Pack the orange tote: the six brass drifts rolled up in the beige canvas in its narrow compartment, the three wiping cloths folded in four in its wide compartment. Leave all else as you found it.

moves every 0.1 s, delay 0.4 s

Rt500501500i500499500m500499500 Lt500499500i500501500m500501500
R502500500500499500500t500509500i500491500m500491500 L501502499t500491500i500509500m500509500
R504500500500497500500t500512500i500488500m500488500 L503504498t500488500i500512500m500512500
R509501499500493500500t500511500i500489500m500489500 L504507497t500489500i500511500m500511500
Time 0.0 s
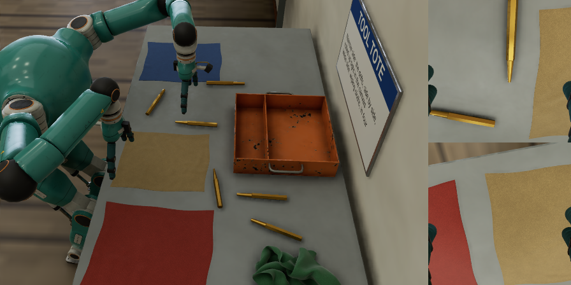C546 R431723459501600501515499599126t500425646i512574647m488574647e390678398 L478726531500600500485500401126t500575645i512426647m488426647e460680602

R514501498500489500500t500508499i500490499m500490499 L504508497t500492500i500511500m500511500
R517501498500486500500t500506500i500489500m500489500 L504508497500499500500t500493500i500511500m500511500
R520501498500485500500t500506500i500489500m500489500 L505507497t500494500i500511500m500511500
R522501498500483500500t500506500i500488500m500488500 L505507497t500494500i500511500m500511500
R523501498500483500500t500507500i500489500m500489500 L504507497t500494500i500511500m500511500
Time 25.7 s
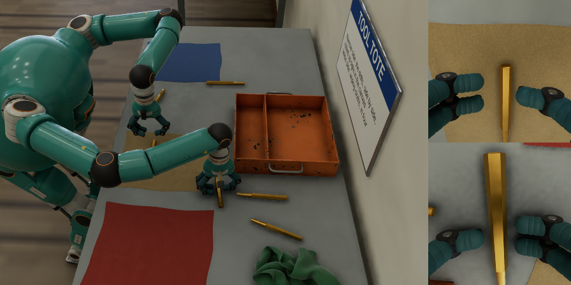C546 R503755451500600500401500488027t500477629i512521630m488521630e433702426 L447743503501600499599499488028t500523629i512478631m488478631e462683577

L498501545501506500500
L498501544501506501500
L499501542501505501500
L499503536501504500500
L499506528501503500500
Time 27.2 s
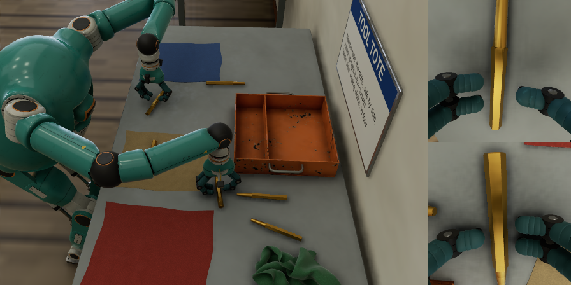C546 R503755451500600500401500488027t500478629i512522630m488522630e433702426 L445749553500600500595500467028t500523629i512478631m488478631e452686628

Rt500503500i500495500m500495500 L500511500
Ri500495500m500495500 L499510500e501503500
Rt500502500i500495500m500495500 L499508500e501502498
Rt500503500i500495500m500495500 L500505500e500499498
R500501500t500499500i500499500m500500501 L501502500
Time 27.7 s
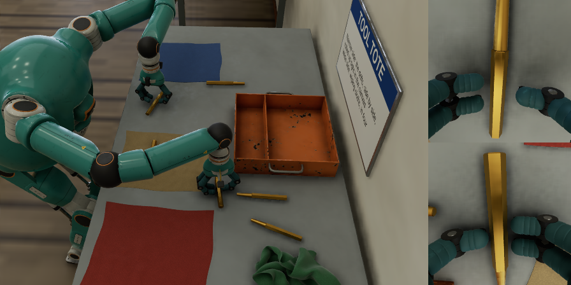C546 R503755451500600500401500488019t500482629i512517630m488517630e433702426 L445753554500600500595500467028t500523629i512478631m488478631e452688628

Rt500501499i500498499m500499499
Rt500505497i500497498m500497498
Rt500507496i500495497m500495497
hold
Rt500507497i500494498m500494498
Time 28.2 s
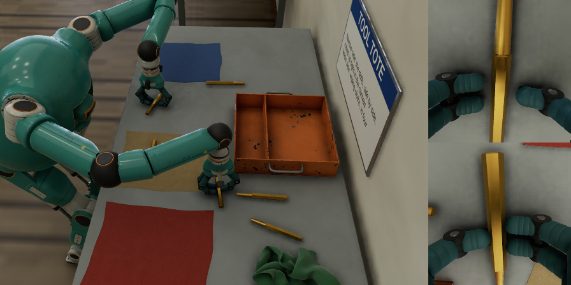C546 R503755451500600500401500488013t500482629i512513631m488513631e433702426 L445756554500600500595500467028t500523629i512478630m488478630e453688627

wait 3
Lt500495500i500504500m500504500
R500500500 Lt500494500i500505500m500505500
R500499500 Li500505500
Lt500497500i500505500m500505500
R500498500 Lt500498500i500505500m500505500
Lt500498500i500505500m500505500
R500497500t500508497i500493497m500493497 Lt500497500i500499500m500505500
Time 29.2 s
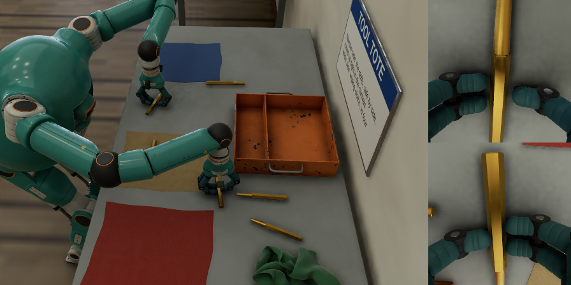C546 R503755451500600500401500488011t500484628i512512630m488512630e433702426 L445756554500600500595500467020t500519629i512482630m488482630e452688627

R500497500 Lt500500499i500501499m500501499
R501496500 Lt500497498i500503498m500502498
R500496500 Lt500495496i500506497m500505497
R500495501 Lt500494496
R500493500 Lt500493497i500506498m500506498
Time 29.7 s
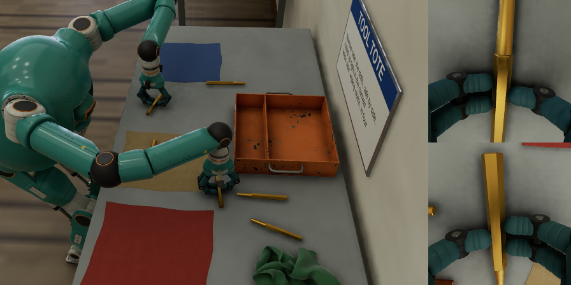C546 R503755451500600500401500488010t500485629i512512631m488512630e433701426 L445756554500600500595500467013t500517630i512486631m488487631e452688627

R500492500
R500491500 Li500506498
R500491500 Lm500507497
R500491500
R500494500
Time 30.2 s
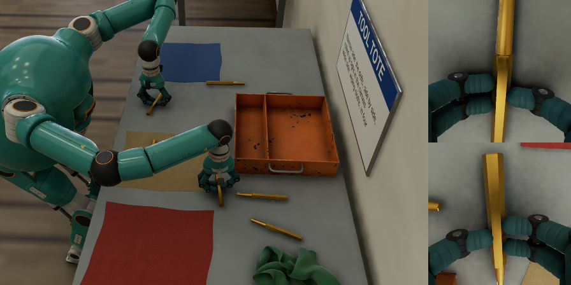C546 R503752451500600500401500488008t500485630i512511630m488511630e433700426 L445756554500600500595500467010t500515628i512487630m488487630e452688627

hold
hold
R498500502
R495499503 L500500500
R492499505500501500500 L500499500
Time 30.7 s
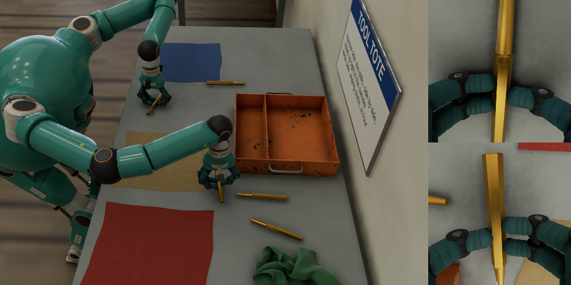C546 R503748451500600500401500488008t500485630i512511630m488511630e433699426 L445756554500600500595500467010t500515628i512488630m488488630e452688627

R489500506
R486500508500501500500 L500499500t500496499i500504498m500504498
R483499510500502500500 L500499500t500499500i500502499m500502499
R481499512e492497490 L500498500
R478499513500502500500e492496490 L500498500
R476499515500503500500 L500497500t500497499i500503499m500503499
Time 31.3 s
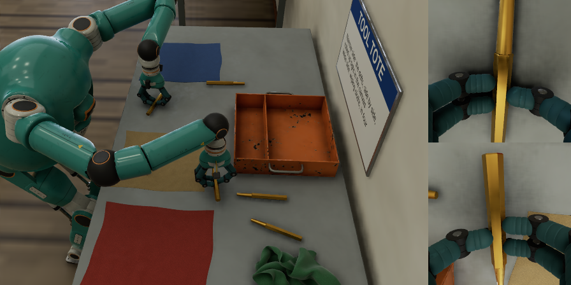C546 R499748453500600500401500489008t500485630i512511630m488511630e431699424 L445755554500600500595500467009t500515629i512488630m488488630e452688627

R474499516501503501500t500508495i500494497 L500496500
R473499516501503501500 L500495500t500496498i500504499
R473499516 L500494500t500495497m500504498
R473499517500502500500 L500492500t500494497i500505498m500505498
R473499517500503500500 L500491500t500493497
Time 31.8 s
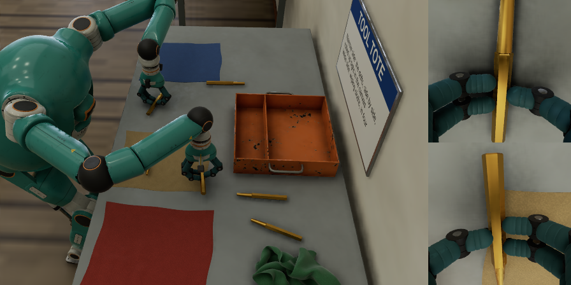C546 R489748460501600499400501493008t500485630i512511630m488511630e427698419 L445754554500600500595500467009t500515629i512489630m488489630e452688628

R474499516500503501500 L500491500
R475499515500502501500e497497497 L500491500t500492496i500507497m500506497
R476499514500502500500e498494499 L500492500
R478499514500502500500 L500494500t500491495i500508496m500508496
R480499513500502500500 L500496500
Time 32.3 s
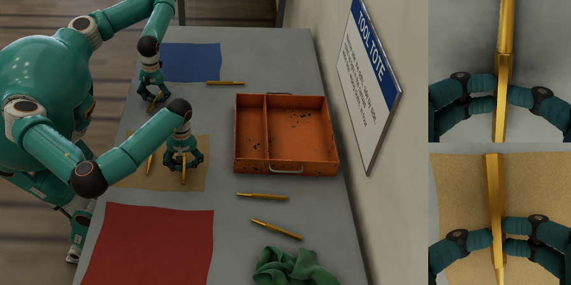C546 R474748469501600500400501498008t500485630i512511630m488511630e423698415 L445751554500600500595500467009t500515630i512489631m488489631e452686628

R481500512500502501500
R483499510
R485499509500501500500
R487499508
R489500507501501500500
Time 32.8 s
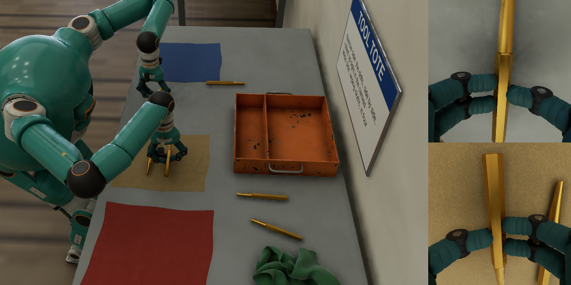C546 R463748476501600500400501502008t500485630i512511630m488511630e422697414 L445748554500600500595500467008t500515631i512489631m488489631e451684628

R492502505
R494503503500501501500
R496504502
R498504501
R499503500
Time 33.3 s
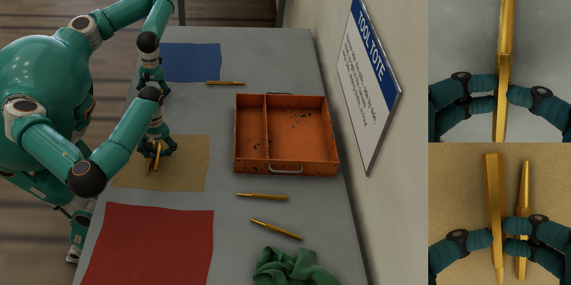C546 R454748481500600500400500504008t500485630i512511630m488511630e423697414 L445747554500600500595500467008t500515631i512490631m488489631e451684628

hold
hold
Lt500490493i500507496m500506497
hold
R500501500500500499500
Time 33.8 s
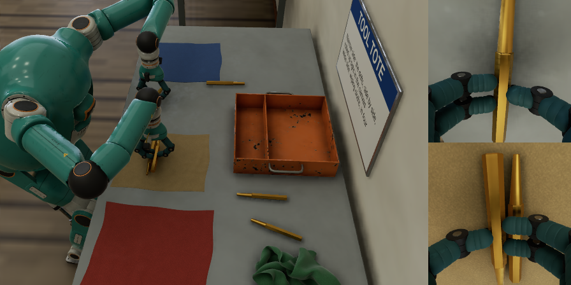C546 R452750482499600500400499505008t500485630i512511630m488511630e423698414 L445747554500600500595500467008t500515631i512490631m488489631e451684628

R499502500
R499502500
R499502500
hold
hold
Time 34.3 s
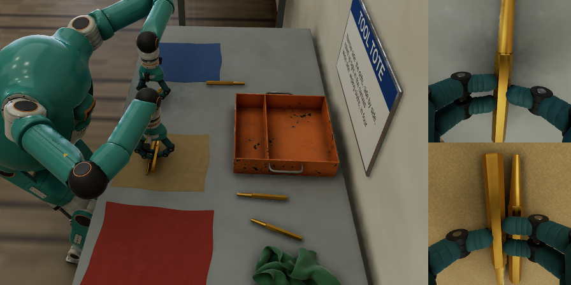C546 R452750482500600500400500505008t500485630i512511630m488511630e423698414 L445747554500600500595500467008t500515631i512489631m488489631e451684628

hold
R500500500t500504497i500497499m500497499
Rt500500501i500499500m500499500
Rt500498500i500502500m500502500
Rt500497500i500503500m500503500
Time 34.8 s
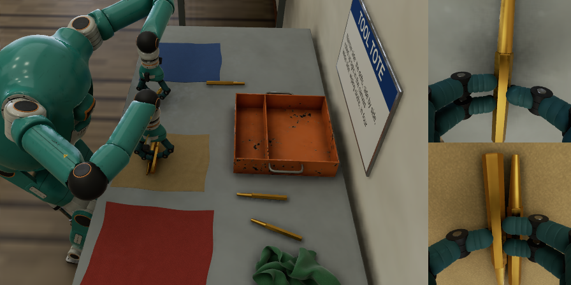C546 R452751482500600500400500505008t500485630i512511630m488511630e423699414 L445747554500600500595500467008t500515631i512489631m488489631e451684628

Rt500496499i500504499m500504499
Rt500493500i500510500m500510500
L500500500
hold
hold
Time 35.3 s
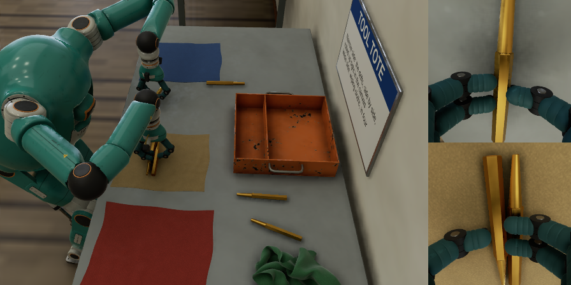C546 R452751482500600500400500505012t500483630i512513631m488513630e423699414 L445747554500600500595500467008t500515631i512489631m488489631e451684628

hold
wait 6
R500495500
R500489500
R502483498500502500500
R505481495500504500500
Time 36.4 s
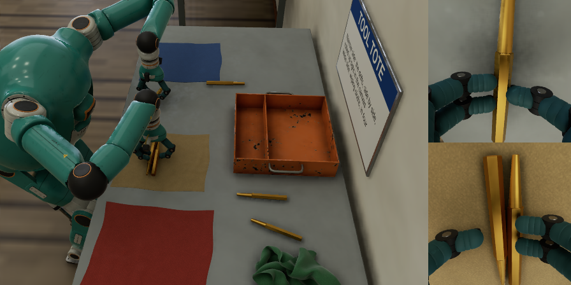C546 R452751482500600500400500505028t500476630i512522631m488522631e423699414 L445748554500600500595500467008t500515631i512489631m488489631e451684628

R511484490500508500500
R517490485500512500500
R521495481500515501500 L500499497
R523498479500516500500e496496497 L501499494
R523499479499516500500e496497496 L501499491500499500500
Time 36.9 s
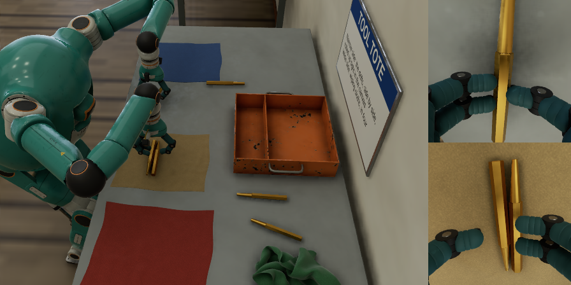C546 R453745481500600500400500508028t500477630i512522631m488522631e422696414 L445748554500600500595500467008t500515631i512489631m488489631e451684628

R523499479499516500500e498499498 L502499489500498500500
R523499479500517500500e499500499 L502499486500498500500
R524498479500517499500e499497500 L503499484500498500500
R524499479500516499500e501500501 L503500481500498500500
R523499479499516499500e501500501 L503500478500498500500
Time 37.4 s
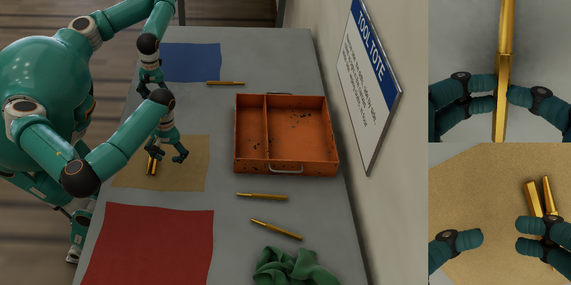C546 R464742472500600500406500534028t500477630i512522631m488522631e420694412 L445748551500600500595500468008t500515631i512489631m488489631e453685626

R523501479499517500500e502501502 L503500475500497500500
R524498479500517500500 L505498472499497500500
R523499479500516500500 L505499470499497500500
R523500480499516499500 L505499470500496500500
R522499480499516499500 L505499469500496500500
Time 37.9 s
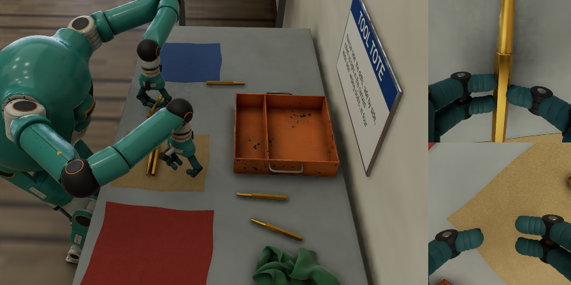C546 R477741459500600500423500563028t500477630i512522631m488522631e420694412 L447748541500600500596500472008t500515631i512489631m488489631e457685616

R521499481500515500500 L504499469500497500500
R519498483500513500500 L504499469500497500500
R517499485499512499500 L505499469500496499500
R513499488499510499500 L505499469499496499500
R511499490500508499500 L505499469499497500500
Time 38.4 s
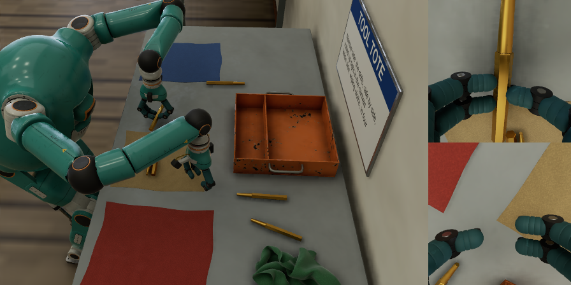C546 R490741448500600500445500584028t500477630i512522631m488522631e423694415 L450747525500600500598500478008t500515631i512489631m488489631e462685600

R508500493500505500500 L505499470500497500500
R505500496500503500500 L504499471500497500500
R502500498 L504499473499497500500
R501499499500501499500 L504499475499497499500
L504499477500497499500
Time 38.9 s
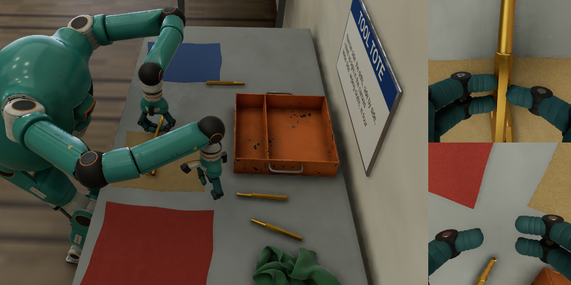C546 R497740441500600500462500592028t500477630i512522631m488522631e427694419 L452747508500600500599500485008t500515631i512489631m488489631e463686583

R500500500 L503499478500497500500
L503499480
L503499481499498500500
L503499483t500490492m500505498
L502499485500498499500
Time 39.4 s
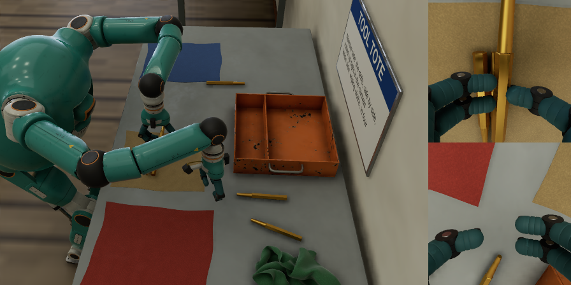C546 R498740440500600500464500593028t500477630i512522631m488522631e428694420 L455747494500600501600500490008t500515631i512489631m488489631e461687569

L501501488
L501503491500499500500
L501504494
L500504496
L500505499
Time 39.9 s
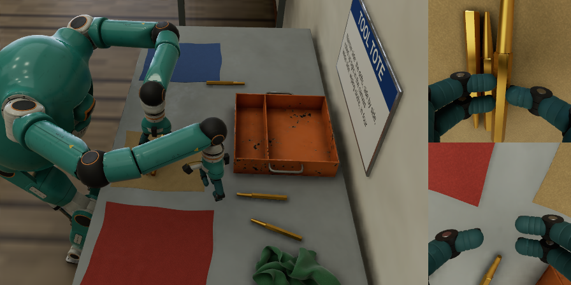C546 R498740440500600500464500593028t500477630i512522631m488522631e427694420 L456747485500600500600500494008t500514630i512489631m488489632e459687560

L500505500
hold
hold
hold
L500501500500499500500t500491494m500507496
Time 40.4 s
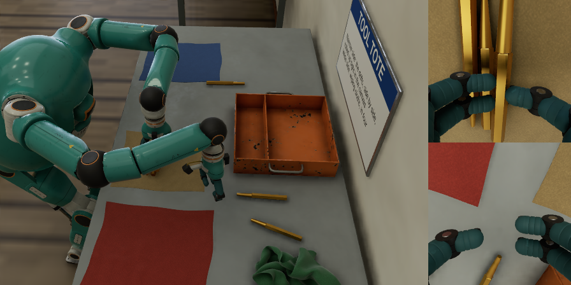C546 R498740440500600500464500593028t500477630i512522631m488522631e427694420 L456749483500600500600500494008t500514630i512489631m488489632e458689557

L501503500500498500500
L501504500
L500503500
hold
hold
hold
